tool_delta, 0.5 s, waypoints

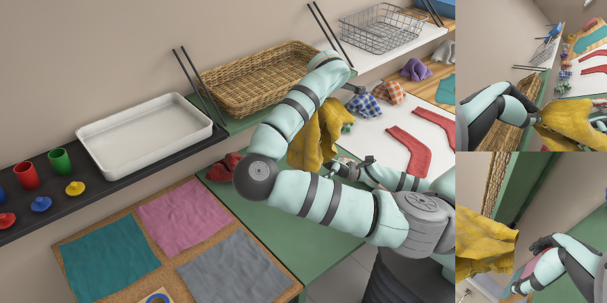R 245 876 930, -80 -17 -58, -59 0 81, 65, tips 12 1 105, 18 78 105, 4 78 106. L 234 572 895, 5 97 26, -16 26 -95, 0, tips 12 -29 105, 16 -40 105, 5 -41 106. Base. Camera 1028, -3 65 76, 100 4 0

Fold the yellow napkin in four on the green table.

R500499513i500500500m500500500 L500500500t503479492i500513494m499507496 B500500500
